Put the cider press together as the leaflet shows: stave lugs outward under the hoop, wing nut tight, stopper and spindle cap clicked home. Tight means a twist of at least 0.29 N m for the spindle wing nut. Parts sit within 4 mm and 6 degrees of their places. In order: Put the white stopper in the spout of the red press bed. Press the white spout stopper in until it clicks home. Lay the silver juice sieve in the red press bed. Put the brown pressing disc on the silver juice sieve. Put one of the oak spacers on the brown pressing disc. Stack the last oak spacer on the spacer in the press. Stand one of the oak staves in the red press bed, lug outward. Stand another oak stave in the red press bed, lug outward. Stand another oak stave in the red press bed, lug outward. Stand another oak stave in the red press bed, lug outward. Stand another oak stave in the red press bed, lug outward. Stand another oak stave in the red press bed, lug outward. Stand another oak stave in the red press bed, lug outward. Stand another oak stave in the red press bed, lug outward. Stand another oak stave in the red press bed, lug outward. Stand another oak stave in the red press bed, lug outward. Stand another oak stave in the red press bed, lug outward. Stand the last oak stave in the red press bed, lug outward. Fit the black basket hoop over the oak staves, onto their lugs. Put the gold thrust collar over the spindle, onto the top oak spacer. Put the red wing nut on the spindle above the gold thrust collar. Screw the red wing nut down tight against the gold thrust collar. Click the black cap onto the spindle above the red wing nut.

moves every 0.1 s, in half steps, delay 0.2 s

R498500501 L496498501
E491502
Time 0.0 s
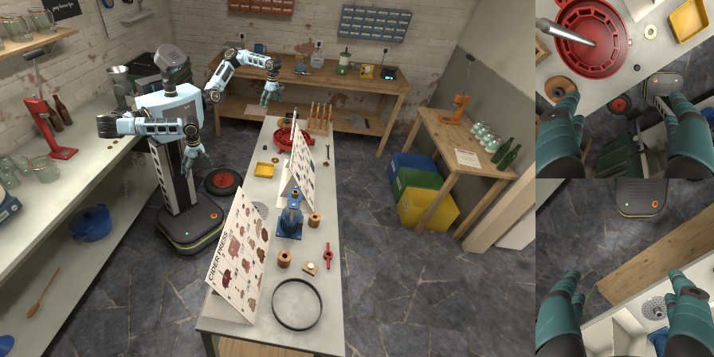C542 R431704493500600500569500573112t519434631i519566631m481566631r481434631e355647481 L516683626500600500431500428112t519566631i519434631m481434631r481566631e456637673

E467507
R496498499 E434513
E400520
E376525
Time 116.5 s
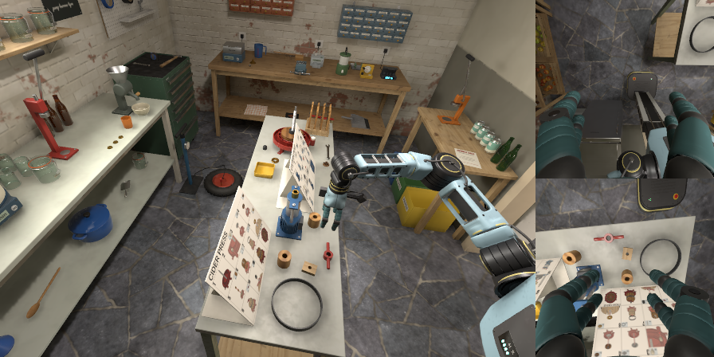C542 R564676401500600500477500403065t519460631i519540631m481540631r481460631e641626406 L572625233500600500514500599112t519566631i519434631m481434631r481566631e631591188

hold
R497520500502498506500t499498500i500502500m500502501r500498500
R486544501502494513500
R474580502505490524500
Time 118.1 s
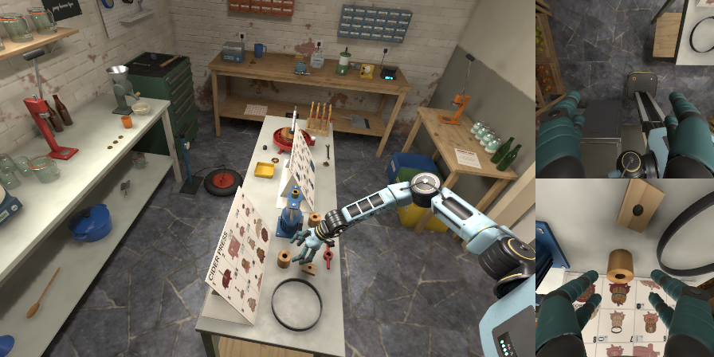C542 R543734403446584499502500400068t518458631i519542631m481542631r481458631e639648408 L572625232500600500514500599112t519566631i519434631m481434631r481566631e631591188

hold
hold
hold
hold
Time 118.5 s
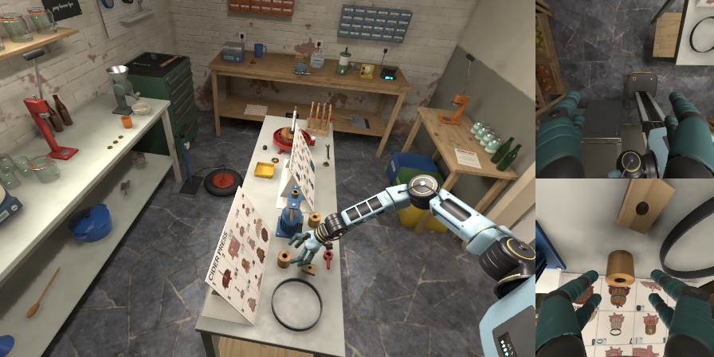C542 R543736404443582499502500400068t518458631i519542631m481542631r481458631e639649408 L572625232500600500514500599112t519566631i519434631m481434631r481566631e631591188

hold
hold
R500498500
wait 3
R490514500
R480528503
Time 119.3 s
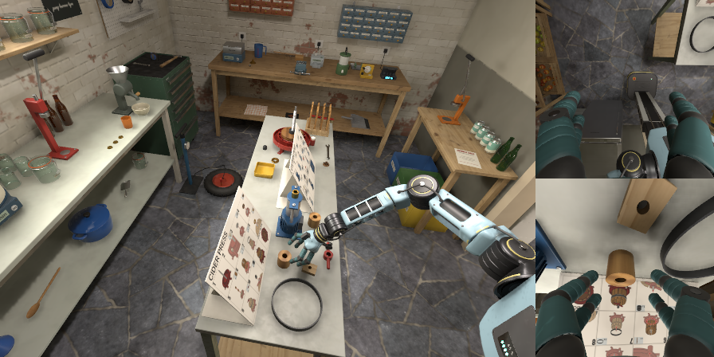C542 R542736404443582498502500400068t518458631i519542631m481542631r481458631e638649408 L572625232500600500514500599112t519566631i519434631m481434631r481566631e631591188

R471542504
R466546505
R466546505501498502500
R472540506
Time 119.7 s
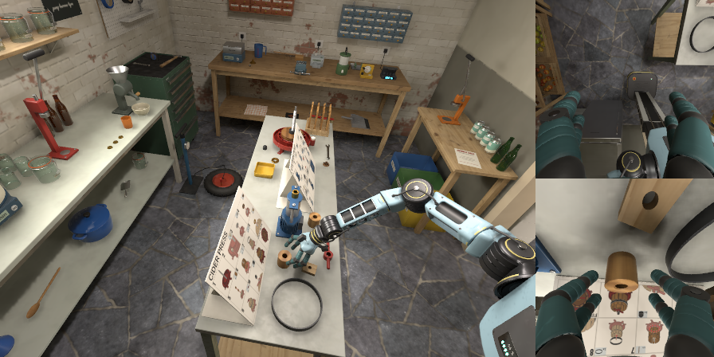C542 R538743405443582498503500400068t518458631i519542631m481542631r481458631e632653405 L572625232500600500514500599112t519566631i519434631m481434631r481566631e631591188

R482526503
hold
hold
hold
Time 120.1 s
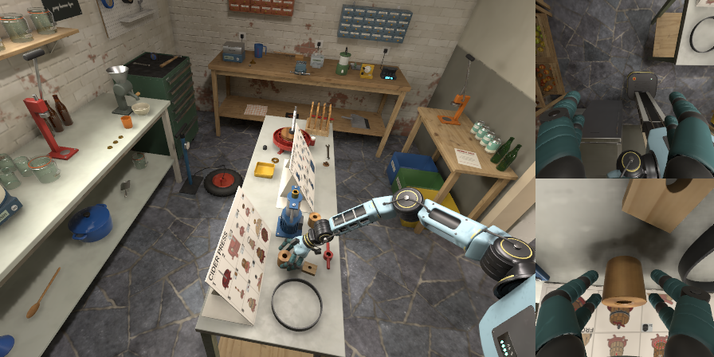C542 R533748405443582498504500400068t518458631i519542631m481542631r481458631e628659401 L572625232500600500514500599112t519566631i519434631m481434631r481566631e631591188

hold
R502498499
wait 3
Rt500511500i500488500m500489500r500511500
hold
Rt500511500i500488500m500488500r500511500
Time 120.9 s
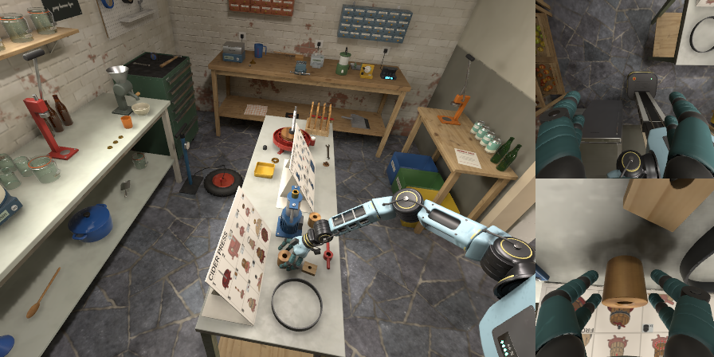C542 R533748405442582498504500400068t518458631i519542631m481542631r481458631e627659401 L572625232500600500514500599112t519566631i519434631m481434631r481566631e631591188

Rt500512500i500488500m500488500r500512500
Rt500509500i500492500
Rt500512497i500482495m500483495r500518495
Rt500522491i500465485m500466486r500532486
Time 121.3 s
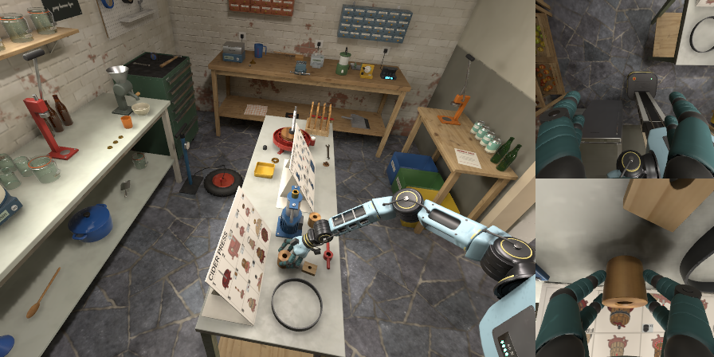C542 R533748405442582498504500400043t518470632i519530631m481530631r481470632e627659401 L572625232500600500514500599112t519566631i519434631m481434631r481566631e631591188

Rt500523491i500464484m500465485r500532485
R502486499500502500500t500522492i500466485m500467486r500531486
R503462498i500466485r500530487
R502424499500508500500
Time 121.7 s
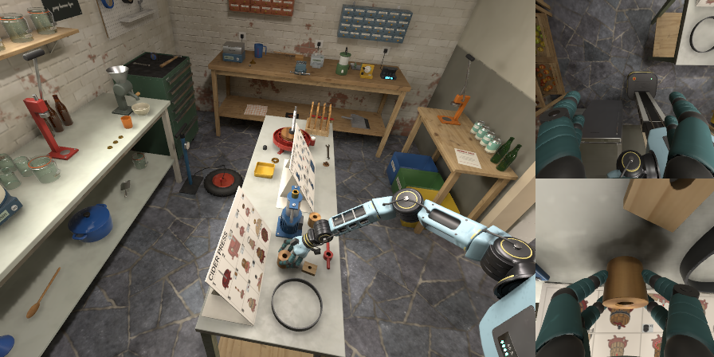C542 R533748405442582498504500400039t518473631i519528631m481528631r481475631e627659401 L572625232500600500514500599112t519566631i519434631m481434631r481566631e631591188

R502386496500518500500t500523492i500464484m500465484r500532486
R502356496500528500500t500526490i500460480m500461480r500536482
R502340496500532500500t500529488i500456476m500457477r500540478
R506334505500536500500t500530487i500454474m500456475r500542476
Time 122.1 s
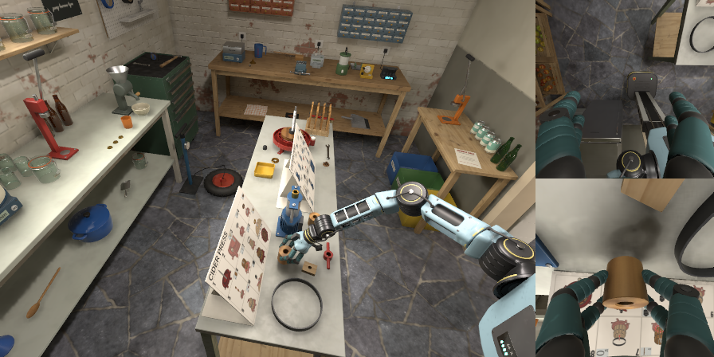C542 R533734405443582502497500400039t519473630i519528631m481527631r481475631e632648405 L572625232500600500514500599112t519566631i519434631m481434631r481566631e631591188

R511336519500538500500
R522346543500542500500
R534360570500542500500
R547380595500542500500
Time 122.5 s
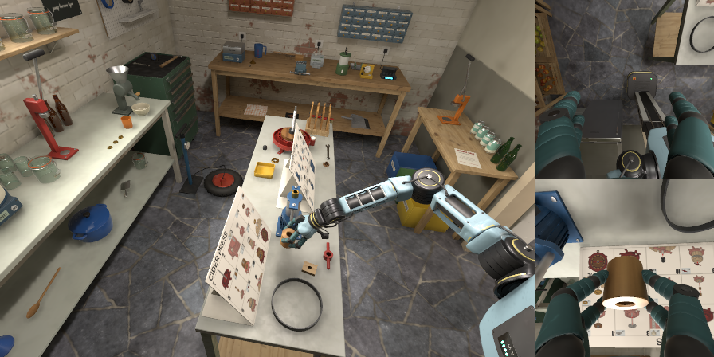C542 R534709407444582513478500403038t519474630i519527631m481527631r481475631e638641408 L572625232500600500514500599112t519566631i519434631m481434631r481566631e631591188

R557402615500542500500
R564422629502540499500
R568436636502540499500
R569444638502538499500
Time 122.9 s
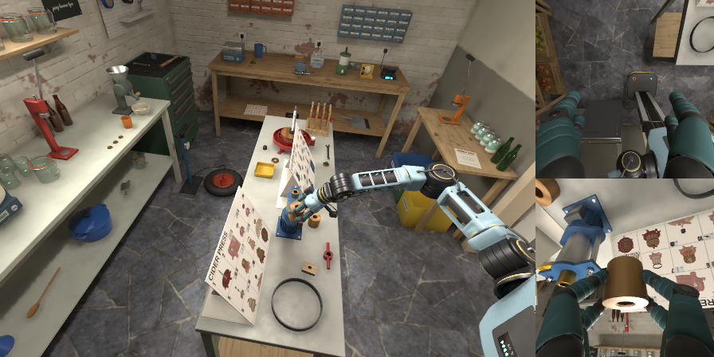C542 R541687422449582526454500411038t519474630i519527631m481527631r481475631e646638410 L572625232500600500514500599112t519566631i519434631m481434631r481566631e631591188

R570446640500538500500
R569448638500536500500
R568450634500536500500e499488498
R559456615502530499500e488480497
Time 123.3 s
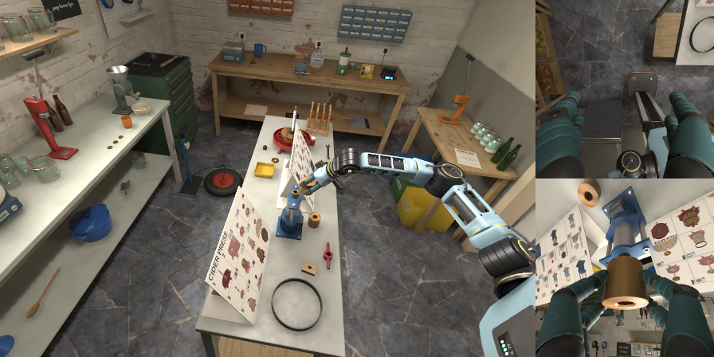C542 R553677447456582537435500424038t519474630i519527631m481527631r481475631e652639411 L572625232500600500514500599112t519566631i519434631m481434631r481566631e631591188

R546464590502524499500
R531474556503516500500
R517484527503510500500
hold
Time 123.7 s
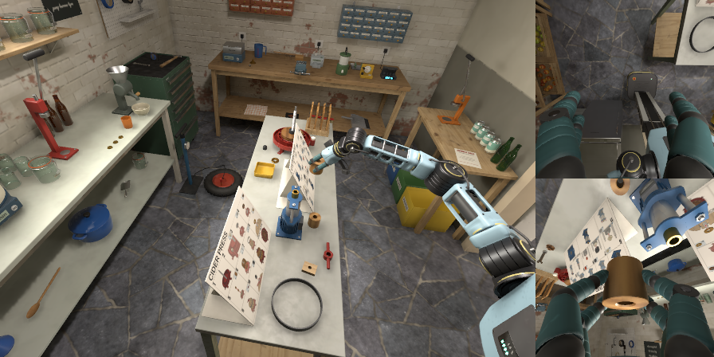C542 R563670469464582544422500437038t519474630i519527631m481527631r481475631e652636411 L572625233500600500514500599112t519566631i519434631m481434631r481566631e631591188

hold
Ri501454473m501456475r501541477
hold
B500498500
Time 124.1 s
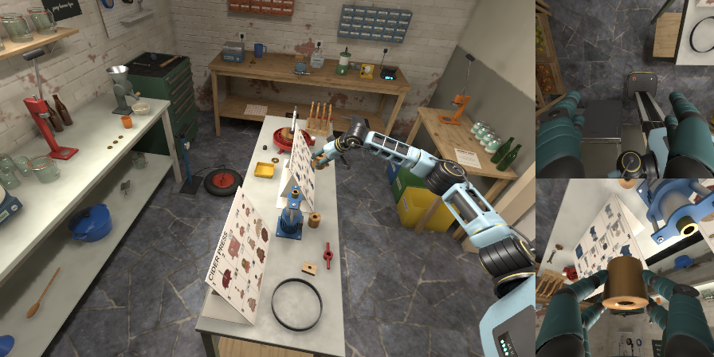C542 R565668472466582546419500441038t519474630i519527631m481527631r481475631e651636411 L572625232500600500514500599112t519566631i519434631m481434631r481566631e631591188

B500492501
R502498499 B500484503
B500475504
B500467504
B500460505
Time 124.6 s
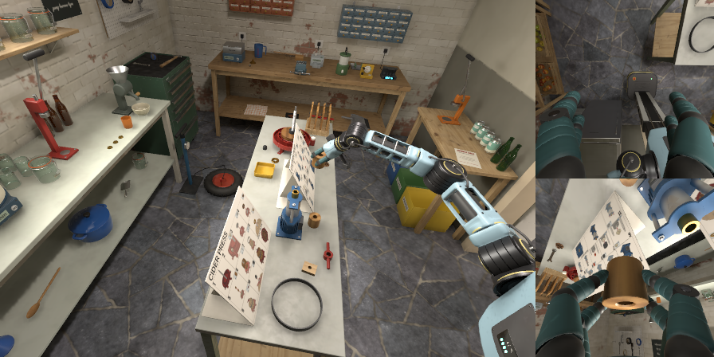C542 R565667474466582547420500440038t519474630i519527631m481527631r481475631e651636414 L573625234500600500514500599112t519566631i519434631m481434631r481566631e632591191

B500454507
Rt499529488i501454473m501456475r501541477 B500449508
Ri501454473m501456475r501541477 B499445508
Ri501454473m501456475r501541477 B499442508
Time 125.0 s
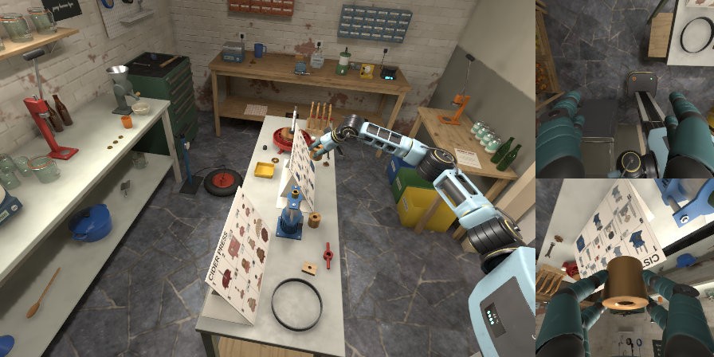C542 R564668490465582546421500439038t519474630i519527631m481527631r481475631e651636430 L576625250500600500512500599112t519566631i519434631m481434631r481566631e636591207

Ri501454473m501456475r501541477 B500440508
Ri501454473m501456475r501541477 B500440508
Ri501454473m501456475r502541477 B500442508
Ri501454473m501456475r502541477 B500444508
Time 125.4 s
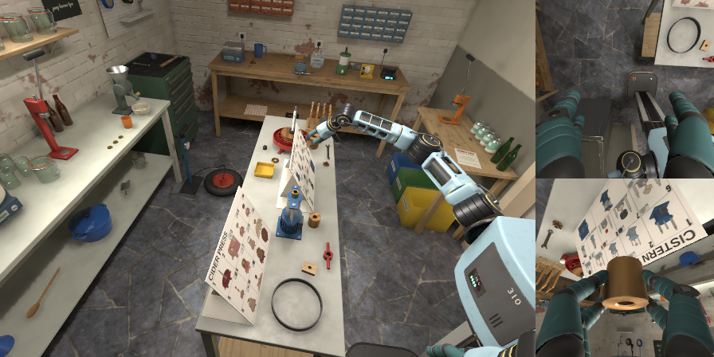C542 R563668511464582545422500437038t519473630i519527631m481527631r481475631e651636454 L581625272500600500510500600112t519566631i519434631m481434631r481566631e641591230

Ri501454473m502456475r502541477 B500448508
Ri502454473m502456475r502541477 B500453507
Ri502454473m502456475r502541477 B500459506
Ri502454473m502456475r502541477 B500465505
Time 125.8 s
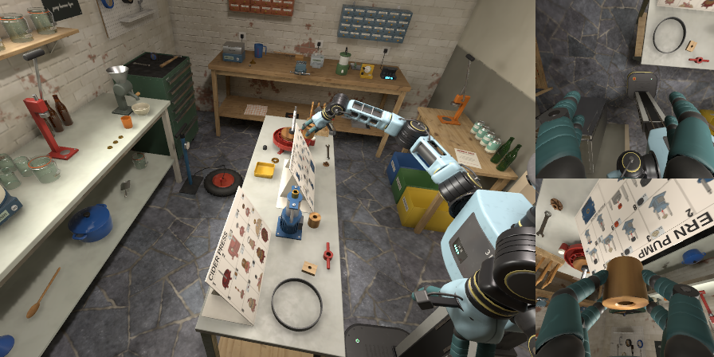C542 R560669535463582544424500435038t519473630i519527631m481527631r481475631e650636482 L584624296500600500507500600112t519566631i519434631m481434631r481566631e647591258

Ri502454473m502456475r502541477 B500473504
Ri502454472m502456474r502541477 B500481503
Ri502454472m502456474r502541477 B500490501
Ri502454473m502456475r502541477 B499495501
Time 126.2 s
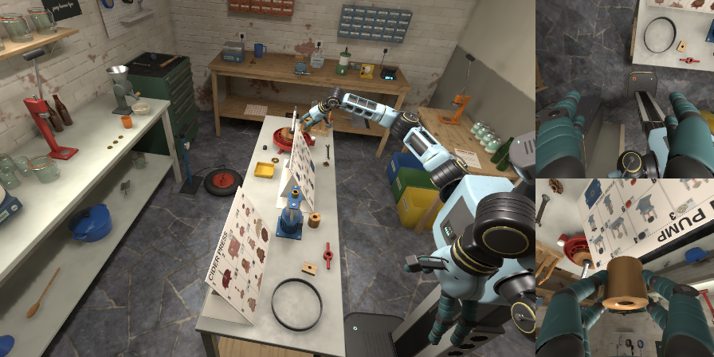C542 R559668546462582543425500434038t519473630i519527631m481527631r481475631e650636492 L586624308500600500506500600112t519566631i519434631m481434631r481566631e648591268

Ri502454473m502456475r502541477 B499493501
Ri502454473m502456475r502541477 B498485502
Ri502454473m502456475r502541477 B498476503
Ri502454473m502456475r502541477 B497468504
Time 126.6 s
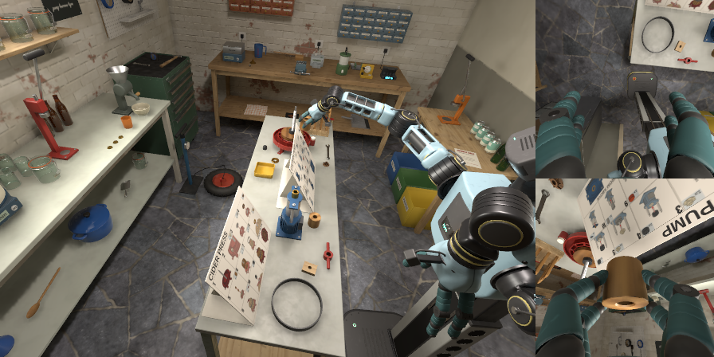C542 R559668548462582544425500434038t519473630i519527631m481527631r481475631e650636495 L587625310500600500506500600112t519566631i519434631m481434631r481566631e649592271

Ri502454473m502456475r502541477 B497461505
Ri502454473m502456475r502541477 B496454506
Ri502454473m502456475r502541477 B495449507
Ri502454472m502456475r502541477 B495446508
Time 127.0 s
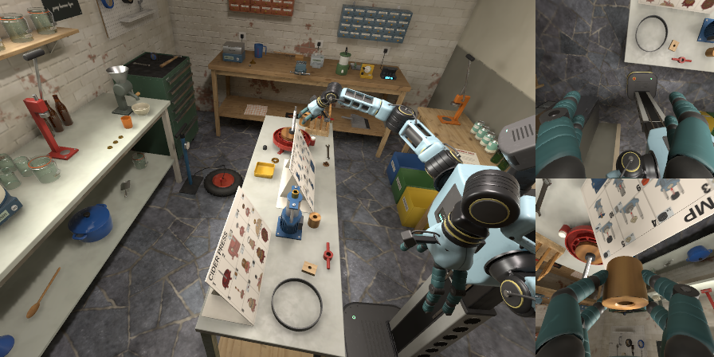C542 R559668563462582543426500433038t519473630i519527631m481527631r481475631e650636513 L590625325500600500504500600112t519566631i519434631m481434631r481566631e653591289

Ri502454472m502456475r502541477 B495443508
Ri502454472m502456475r502541477 B495441508
Rt499529488i502454472m502456475r502541477 B494440508
Ri502454472m502456474r502541477 B495441508
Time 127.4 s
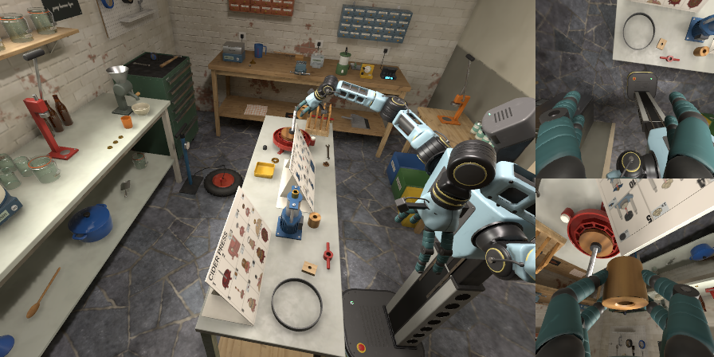C542 R558668580461582542427500431038t519473630i519527631m481527631r481475631e650636530 L594625343500600500502500600112t519566631i519434631m481434631r481566631e658591306

Ri502454472m502456474r502541477 B495444508
Ri502455472m502456474r502541477 B495447507
Ri502455472m502456474r502541477 B495451506
Ri502455472m502456474r502541477 B496457506
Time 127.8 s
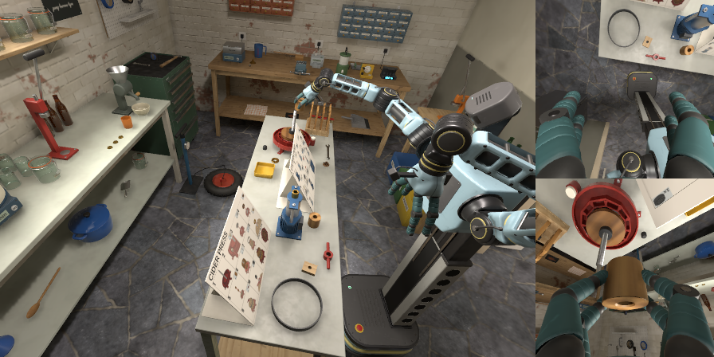C542 R556669606459582541429500430038t519473630i519527631m481527631r481475631e650636559 L598624369500600500499500600112t519566631i519434631m481434631r481566631e664591336

Ri502455473m502456475r502541477 B497464505
Ri502455473m502456475r502541477 B497471504
Ri502455472m502456474r502541477 B498478503
Ri502455472m502456474r502541477 B499487502
